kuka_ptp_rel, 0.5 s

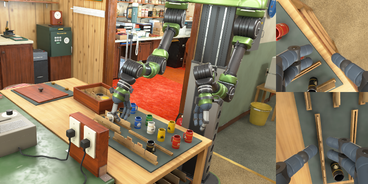R joints -11 42 62 -12 -72 -159, 744 -111 143, -9 2 -100, -98 17 9, 14, tips 0 -16 145, 12 15 147, -12 15 147. L joints -6 19 105 -28 -93 -143, 601 221 169, 0 0 -100, 76 64 0, 29, tips 0 24 146, 12 -23 147, -12 -23 147. Torso joints 693. Base. Camera 1656 540 675, -80 -50 -34, -56 83 9

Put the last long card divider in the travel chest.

R: PTP_REL {A1 0.14, A2 -1.16, A3 -7.95, A4 -0.77, A5 8.91, A6 2.05}
R: GRIP(14.3)
L: GRIP(29.5)
